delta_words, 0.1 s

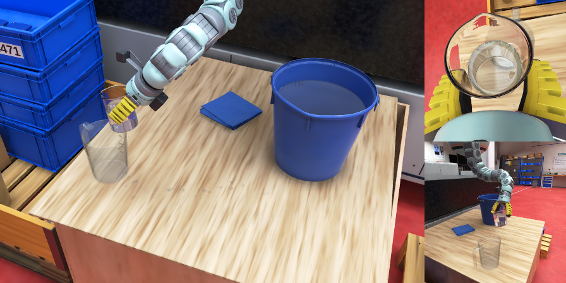R -195 627 847, -61 78 15, 32 6 95, 60. Camera 1444, 2 65 76, 100 -2 0

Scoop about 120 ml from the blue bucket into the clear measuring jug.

R down 1 tipaway 0 close 10
